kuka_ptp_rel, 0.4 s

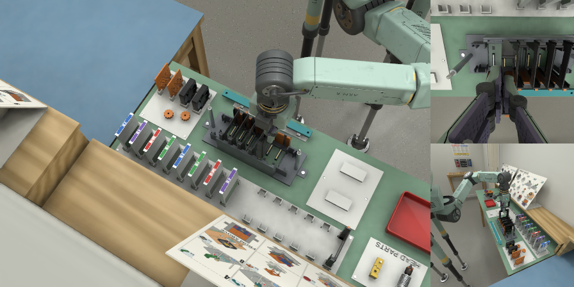R joints -50 113 69 116 60 97 117, 602 -98 156, 0 0 -100, -14 -99 0, 1. Torso joints 594. Base. Camera 1029 35 1146, -33 -22 -92, -39 92 -9

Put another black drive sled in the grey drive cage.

PTP_REL {A1 0.08, A2 -1.27, A3 2.24, A4 2.21, A5 2.21, A6 -1.71, A7 -0.95}
GRIP(0.0)
